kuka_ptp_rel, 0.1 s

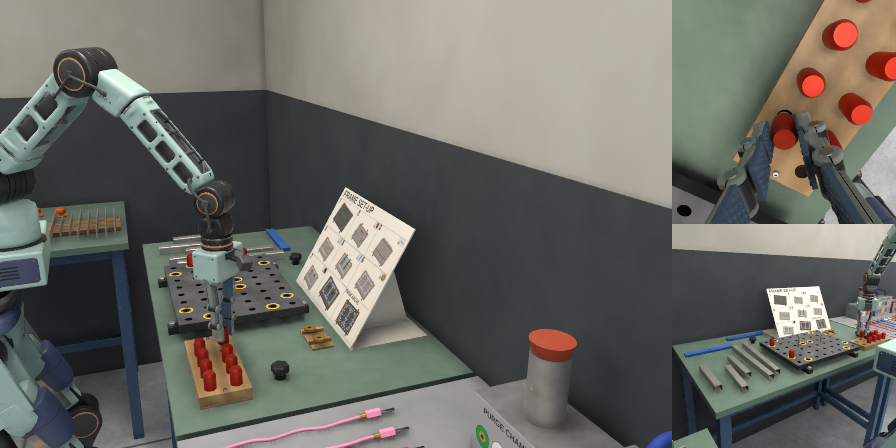R joints 43 44 4 95 -5 41 11, 436 -341 877, 0 -1 -100, -74 -68 0, 23. Torso joints 390. Base. Camera 215 -1489 1454, 37 88 -29, 92 -39 -1

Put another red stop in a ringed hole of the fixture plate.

PTP_REL {A1 -0.57, A2 -1.92, A3 0.05, A4 0.13, A5 0.30, A6 1.78, A7 0.40}
GRIP(0.3)
